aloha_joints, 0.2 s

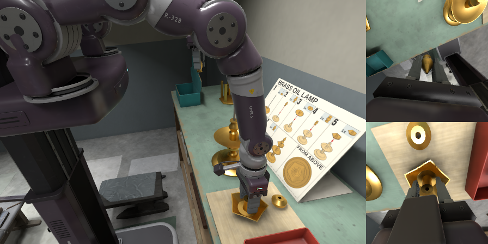R joints 4 75 27 64 0 13 -3, 460 -217 43, 1 0 -100, -1 -100 0, 44. L joints 7 19 26 103 1 32 137, 424 234 352, 1 0 -100, -58 -81 0, 29. Torso joints 926. Base. Camera 249 -589 553, 9 87 -49, 99 -15 -8
[0.127, 0.332, 0.451, 1.795, 0.010, 0.550, 2.382, 0.31, 0.070, 1.309, 0.474, 1.124, -0.002, 0.226, -0.059, 0.47, 0.926, 0.000, 0.000, 0.000]

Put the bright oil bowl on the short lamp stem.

[0.127, 0.332, 0.451, 1.795, 0.010, 0.552, 2.383, 0.00, 0.070, 1.309, 0.474, 1.124, -0.002, 0.227, -0.059, 0.04, 0.926, 0.000, 0.000, 0.000]
